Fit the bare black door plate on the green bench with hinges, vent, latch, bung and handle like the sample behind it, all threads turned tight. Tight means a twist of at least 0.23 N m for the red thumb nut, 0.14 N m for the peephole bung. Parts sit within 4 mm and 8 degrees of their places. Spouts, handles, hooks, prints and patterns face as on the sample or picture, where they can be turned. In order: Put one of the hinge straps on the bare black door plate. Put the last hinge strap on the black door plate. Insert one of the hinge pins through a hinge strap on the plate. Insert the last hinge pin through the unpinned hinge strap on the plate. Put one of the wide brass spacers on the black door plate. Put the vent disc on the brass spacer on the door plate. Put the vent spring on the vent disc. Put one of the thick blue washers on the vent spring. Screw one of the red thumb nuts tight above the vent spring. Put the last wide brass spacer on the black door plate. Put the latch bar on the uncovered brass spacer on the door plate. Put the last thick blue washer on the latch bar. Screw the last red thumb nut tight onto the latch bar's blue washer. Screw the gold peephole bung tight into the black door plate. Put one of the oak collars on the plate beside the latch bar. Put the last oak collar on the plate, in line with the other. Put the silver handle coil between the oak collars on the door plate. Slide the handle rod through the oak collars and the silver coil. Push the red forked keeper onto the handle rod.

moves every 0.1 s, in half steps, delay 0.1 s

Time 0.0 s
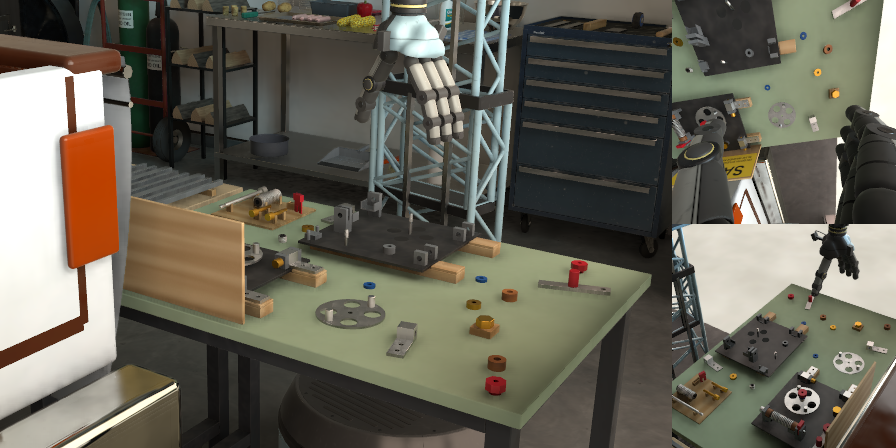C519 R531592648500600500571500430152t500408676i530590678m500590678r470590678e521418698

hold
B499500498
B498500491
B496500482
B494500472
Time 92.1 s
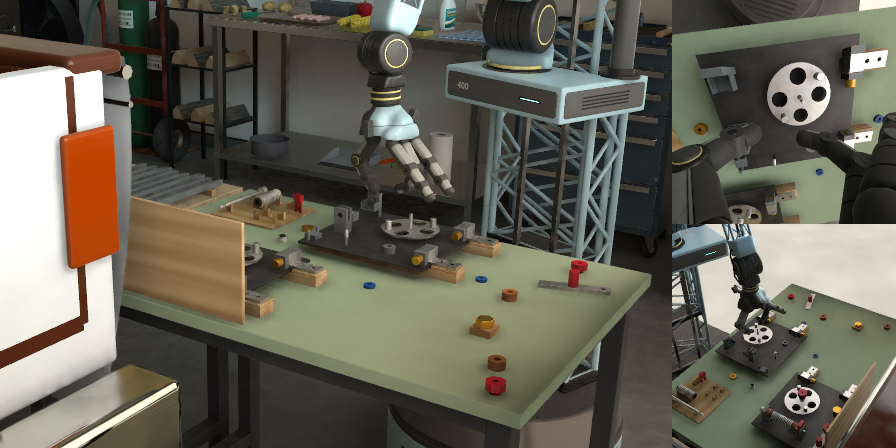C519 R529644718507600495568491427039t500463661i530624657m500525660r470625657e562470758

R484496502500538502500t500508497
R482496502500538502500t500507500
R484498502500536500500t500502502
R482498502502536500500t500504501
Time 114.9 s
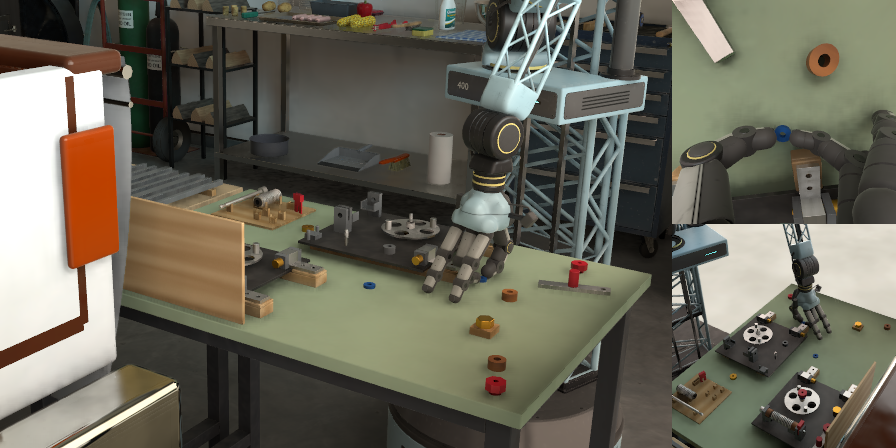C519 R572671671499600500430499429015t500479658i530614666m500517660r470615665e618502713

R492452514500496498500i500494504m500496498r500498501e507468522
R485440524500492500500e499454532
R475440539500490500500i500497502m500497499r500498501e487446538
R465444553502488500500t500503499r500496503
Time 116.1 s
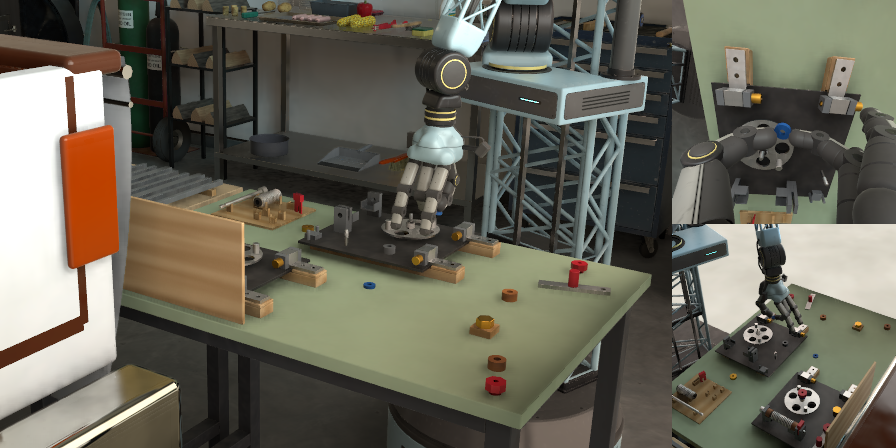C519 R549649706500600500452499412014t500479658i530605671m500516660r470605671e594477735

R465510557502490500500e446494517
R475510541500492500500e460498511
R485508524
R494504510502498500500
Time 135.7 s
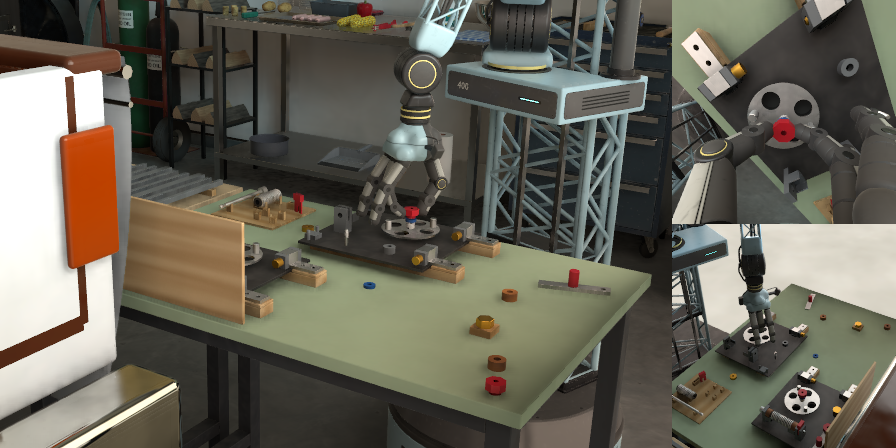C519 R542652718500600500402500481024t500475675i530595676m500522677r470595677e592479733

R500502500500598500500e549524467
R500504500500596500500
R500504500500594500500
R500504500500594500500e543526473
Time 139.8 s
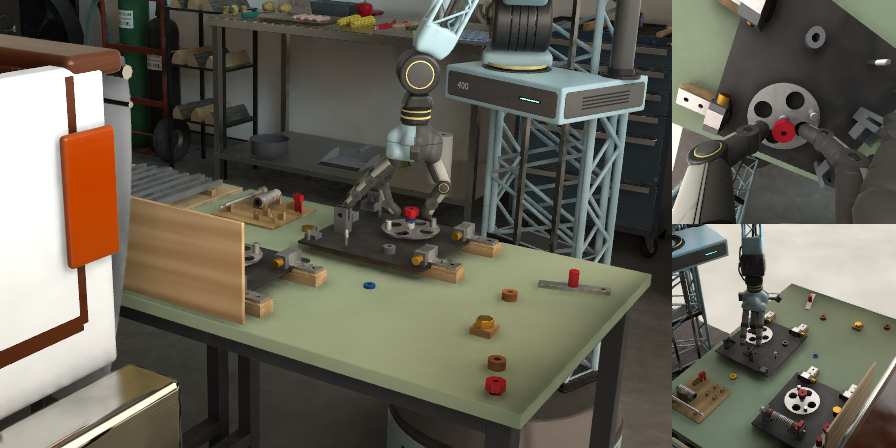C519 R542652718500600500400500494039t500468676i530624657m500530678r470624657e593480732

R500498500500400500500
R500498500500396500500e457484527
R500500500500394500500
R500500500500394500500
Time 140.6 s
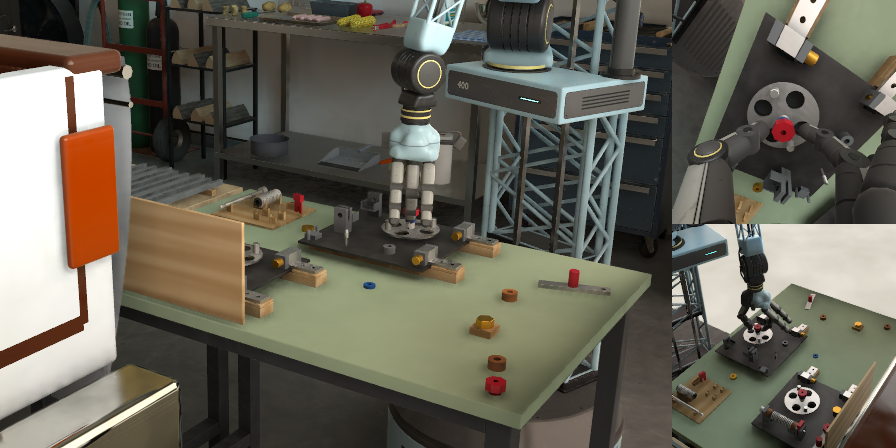C519 R542652718500600500511500401039t500468676i530624657m500530678r470624657e574474744

R500498500500394500500
R500498500500394500500
R500500500500394500500e465498523
R500500500500392500500
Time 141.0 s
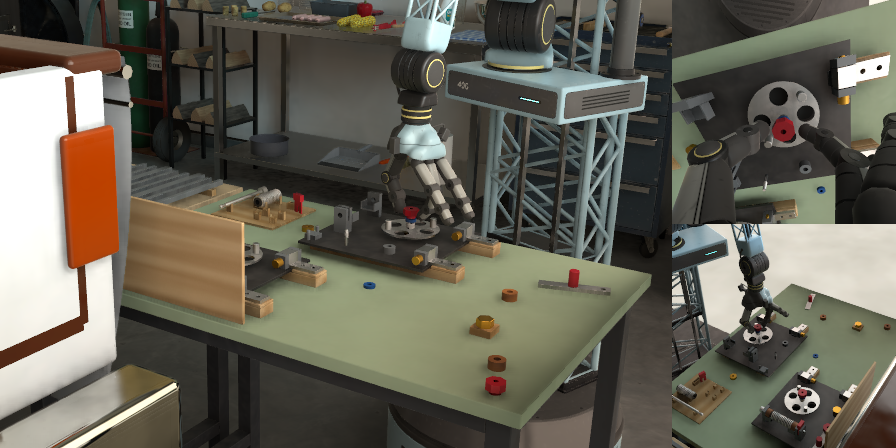C519 R542652718500600500580500440039t500468676i530624657m500530678r470624657e567473750

R502498500500392498500e467500523
R500498502500394498500
R500500502500394500500
R500500500500394500500
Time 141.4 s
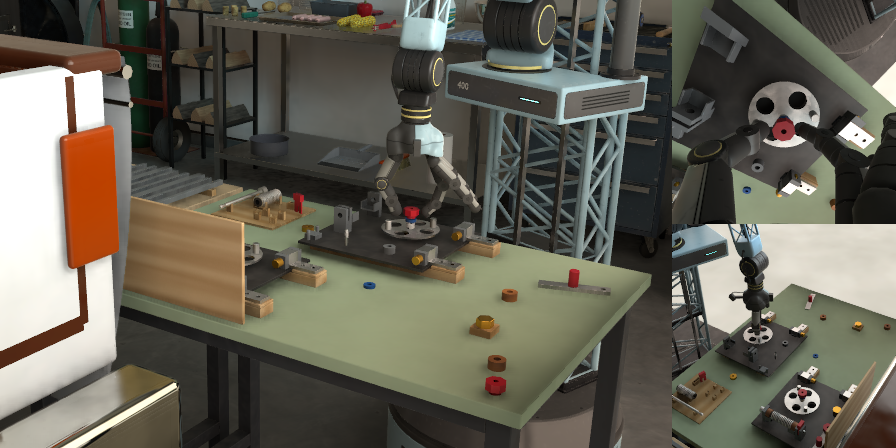C519 R542652718500600500598500519039t500468676i530624657m500530678r470624657e559473755

R502500500500394500500
R500500502500402500500
R500500502500420500500e471504521
R500500500500448498500
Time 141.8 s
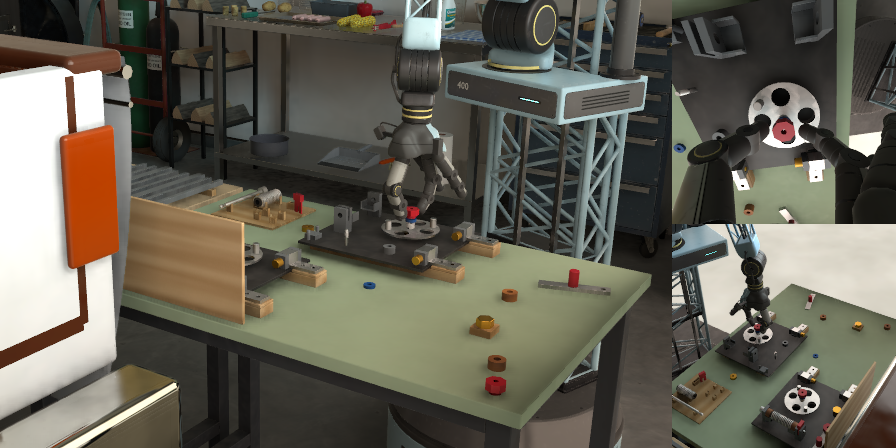C519 R542652718500600500560500580039t500468676i530624657m500530678r470624657e552474760

R500500500498478498500
R500498500498496500500
hold
Rt500503500m500498500
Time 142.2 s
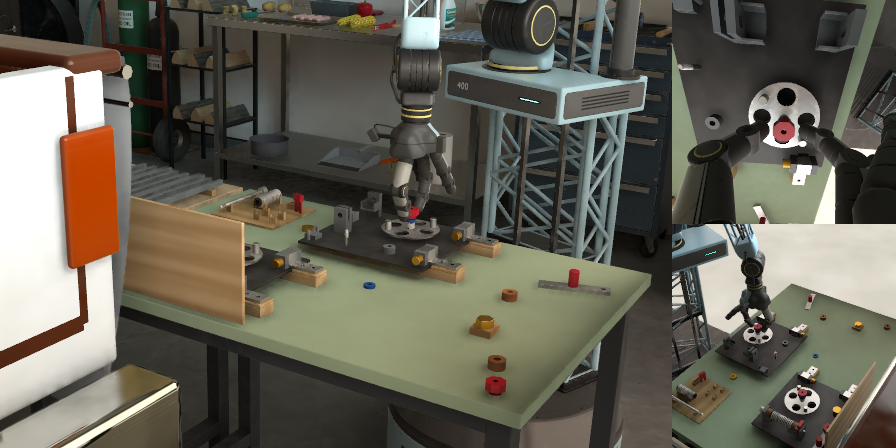C519 R542651718500600500552500586039t500468676i530624657m500530678r470624657e550474761

Rt500506500m500494500
Rt500509500m500491500
Rt500501500m500498500
Rt500505499i500497503m500493498r500497503
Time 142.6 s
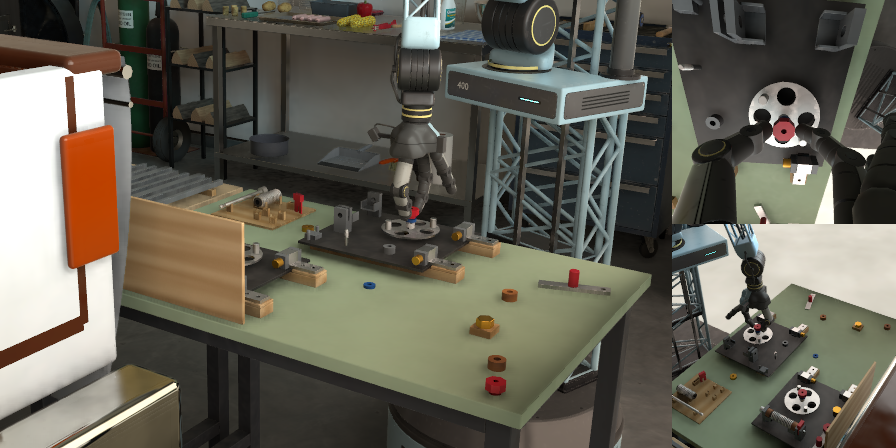C519 R542651718500600499552500585027t500474676i530624657m500524678r470624657e550474761

Rt500508497i500493506m500488496r500493506
Rt500511497m500484495r500493506
Rt500510497i500492506r500492506
R500500500500514500500t500511497i500492506m500485495r500492506e510498490
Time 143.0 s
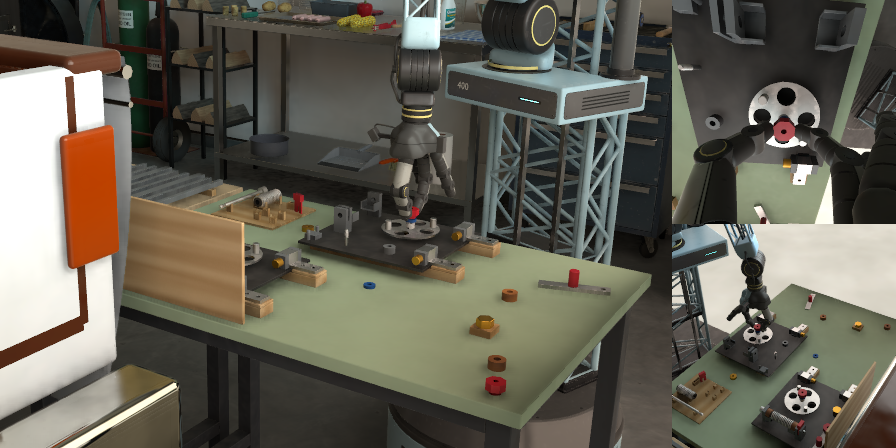C519 R542652718500600500552500585024t500475675i530617663m500522677r470617663e550474761

R500500500500542500500i500492506r500492506
R500500500500570500500i500492505r500492505
R500500500500592500500i500492505r500492505
R500500500500604500500i500492505r500493504
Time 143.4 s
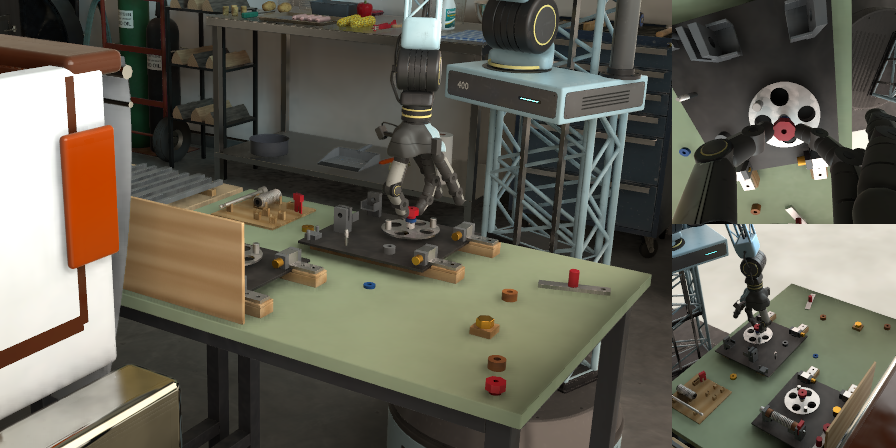C519 R542652718500600499586500551024t500475675i530607670m500523677r470607670e556473757

R500500500500608500500i500492505r500493504
R500500500500608500500i500493504r500494503e539498473
R500500500500608500500
R500500500500608500500r500496502
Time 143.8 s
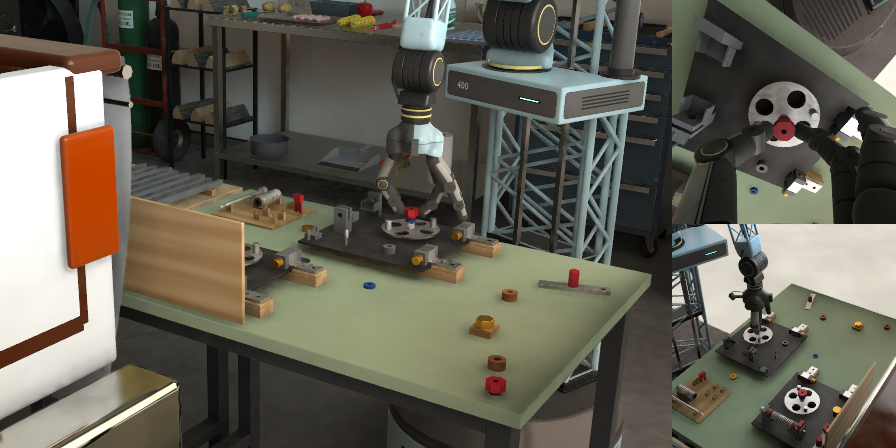C519 R542652718500600499596500471024t500475675i530599675m500522677r470600674e563473752

R498500500500606498500i500498501m500485495r500496502
R500500500500606498500e539504473
R500500500502608500500
R500500500502608500500
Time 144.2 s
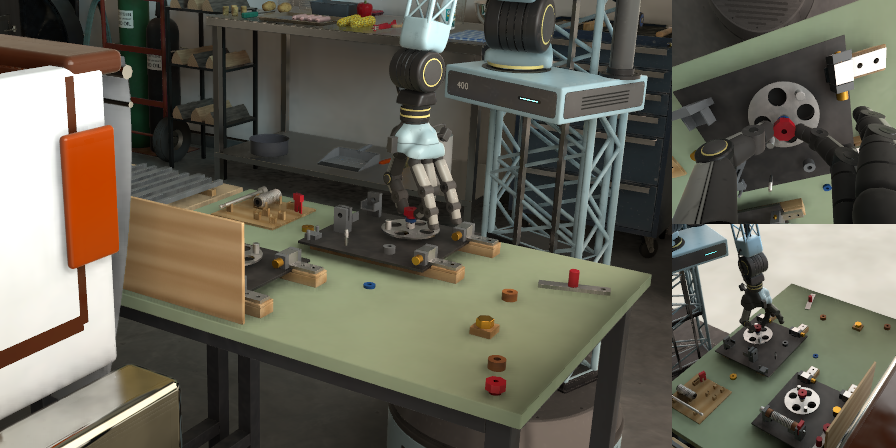C519 R542652718500600500534500406024t500475676i530598675m500522677r470596676e572473747

R500500500500606500500i500499500r500498500
R500500500500606500500
R500500500500608500500
R498500500500608500500i500498501
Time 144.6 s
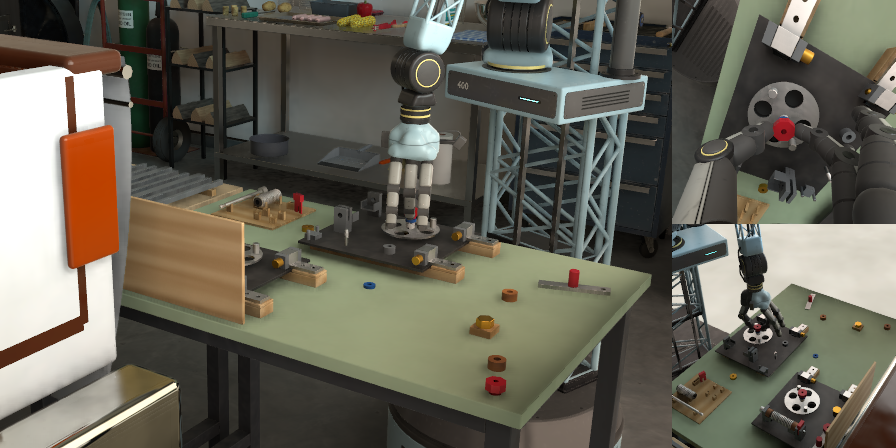C519 R542652718500600500454500411024t500475676i530597676m500522677r470594676e579475741

R500500500500608500500e549514469
R500500500500606500500
R500500500500604500500
R500500500500602500500
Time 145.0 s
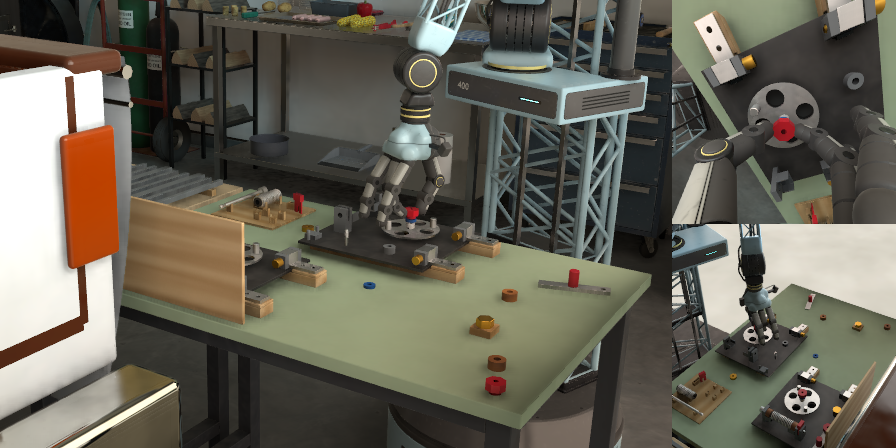C519 R542652718500600499407500463024t500475676i530595676m500522677r470594676e589478735

R500500500502600500500e553522465
R500500500502598500500
R500500500500596500500
R500500500500594500500e545524473
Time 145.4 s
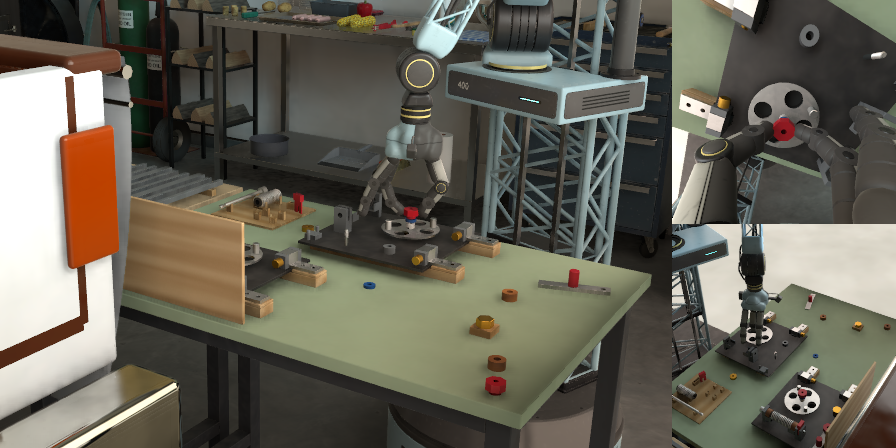C519 R542652719500600500407500537024t500475676i530595677m500522677r470594676e599482729

R500500500500592500500
R500500500502590500500
R500500500500588500500e539526477
R500502500500586500500
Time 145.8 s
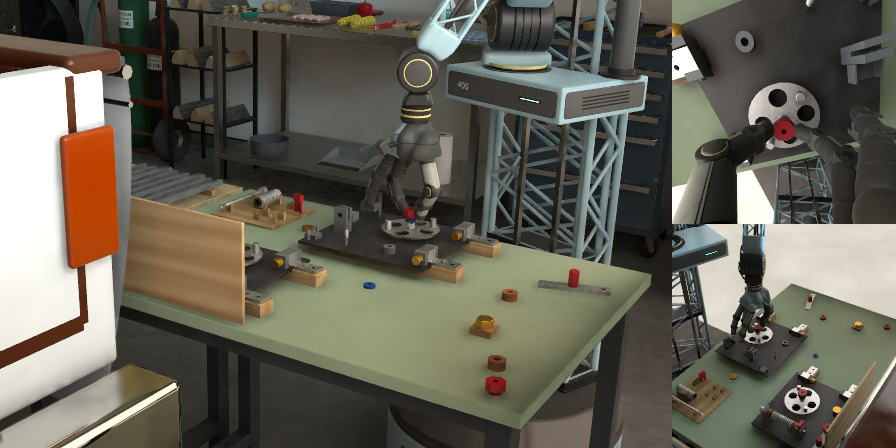C519 R542652718500600500452500588024t500475676i530595677m500523677r470594676e608487724

R500500500500586500500
R500500500500586500500e534526481
R500500500502586500500
R500500500502582500500
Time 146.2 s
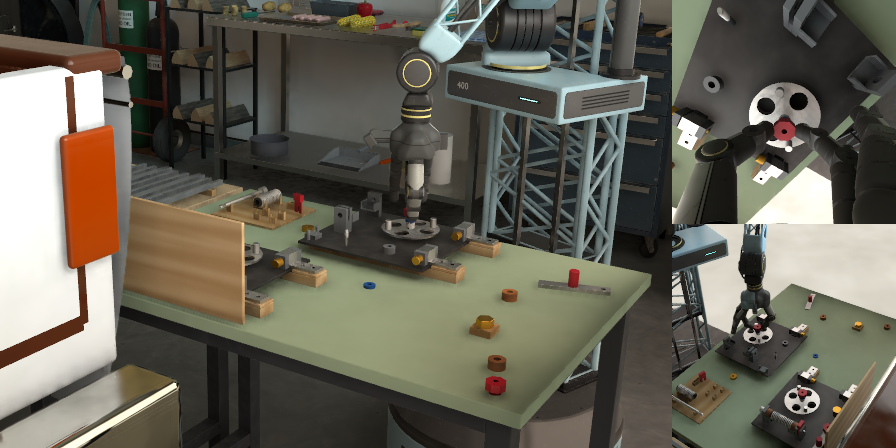C519 R542652718500600500516500599024t500476676i530595677m500523677r470594676e616493719

R500500500500572500500e522520487
R500500500500552500500
R500500500500524500500
hold
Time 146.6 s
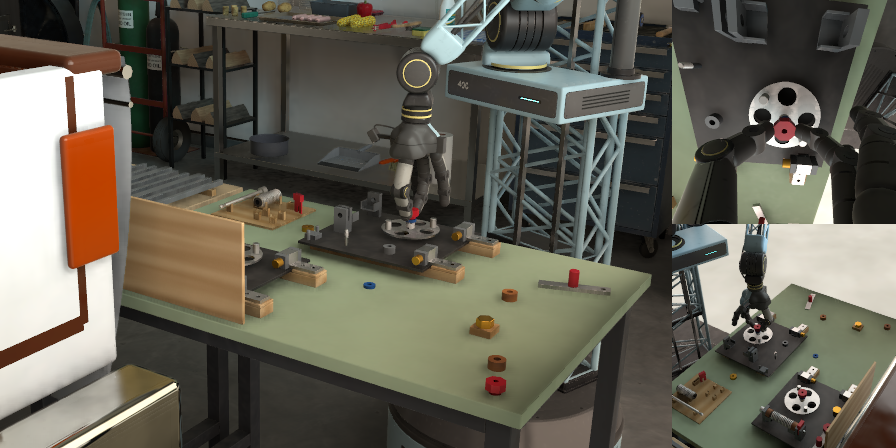C519 R542652718500600500552500585024t500476676i530595677m500523677r470594676e619496717

hold
Rt500508497m500488496
Rt500503499m500496499
Rt500499500m500501500
hold
Rt500499500
Rt500499500m500501500
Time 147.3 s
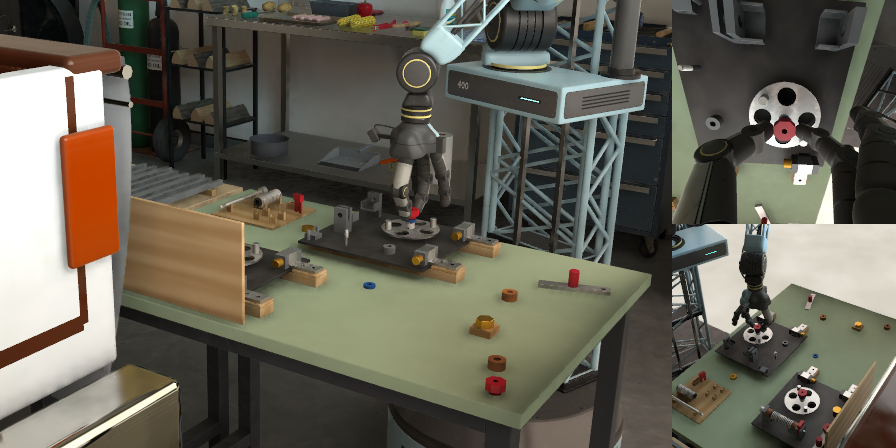C519 R542652718500600500552500585028t500474676i530595677m500525678r470595676e619496717

Rt500496500i500502499m500503500r500502499
Rt500493500i500511494m500506500r500511495
Ri500517491r500516491
Rt500496500i500517490m500503500r500520488
R500500500500496500500t500499500i500516489r500519487
R500500502500472500500i500511491r500514490
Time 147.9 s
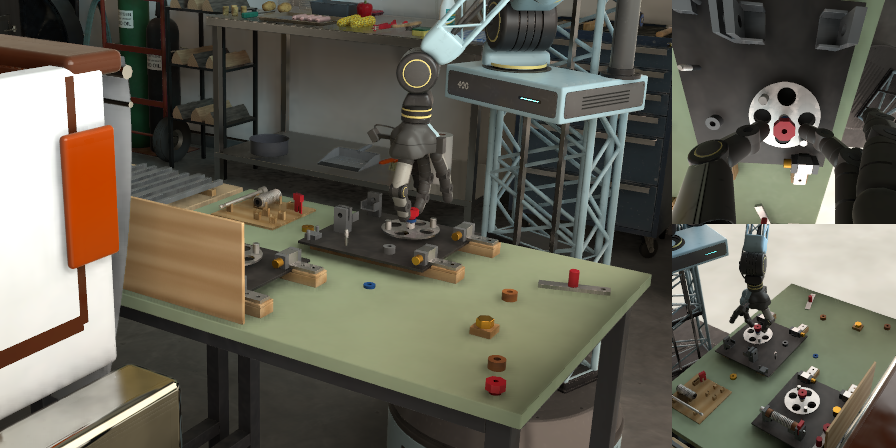C519 R542652718500600500552500586040t500468676i530612667m500530678r470613666e619495717

R500500502500446500500i500510492r500508494e484488510
R500500500500430500500i500506494r500504497
R500500500500422500500i500504497e474480515
R498498502500416500500r500501499
